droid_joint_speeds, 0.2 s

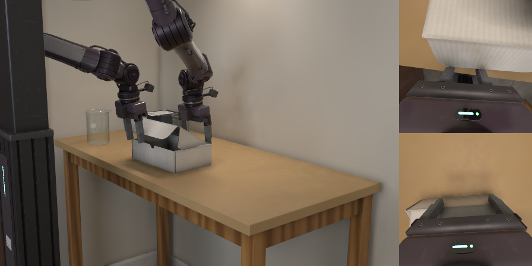R joints 28 1 -54 50 -35 -57 76, 463 13 68, 11 1 -99, 10 -99 0, 110. L joints -28 -1 -33 97 43 -59 -6, 262 69 92, 15 1 -99, 10 -99 0, 50. Torso joints 935. Base. Camera -511 -1349 450, 57 79 -21, 81 -59 0

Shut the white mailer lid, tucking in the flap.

[0.00, 0.00, 0.00, -0.01, 0.02, 0.01, 0.00, 0.00, 0.21, -0.07, 0.12, -0.18, -0.15, 0.06, 0.04, 0.55, 0.000, 0.000, 0.000, 0.00]
